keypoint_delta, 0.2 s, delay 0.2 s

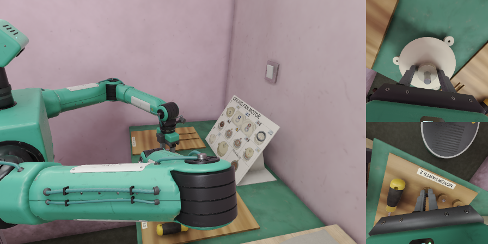R -79 617 621, 0 100 0, -74 0 67, 8. L -55 566 901, -1 100 -1, 60 0 -80, 62. Base. Camera 651, 1 41 91, 100 -2 0

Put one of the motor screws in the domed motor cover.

R500487500497500503504500497 L501484500 B500500500
